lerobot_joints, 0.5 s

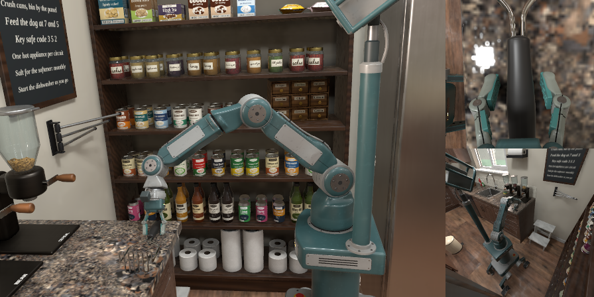R joints -20 41 81 35 58 -99, 559 301 13, -9 48 -87, 98 17 0, 41. Base. Camera 99 1253 565, 23 -93 -28, -97 -22 -5
{"j1.pos": -20.1, "j2.pos": 41.3, "j3.pos": 80.6, "j4.pos": 34.8, "j5.pos": 57.8, "j6.pos": -98.8, "grip.pos": 59, "forward.pos": 0.0, "left.pos": 0.0, "turn_left.pos": 0.0}

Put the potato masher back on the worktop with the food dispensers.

{"j1.pos": -21.2, "j2.pos": 33.3, "j3.pos": 80.7, "j4.pos": 27.0, "j5.pos": 64.1, "j6.pos": -90.3, "grip.pos": 100, "forward.pos": 0.1, "left.pos": 0.1, "turn_left.pos": 0.0}
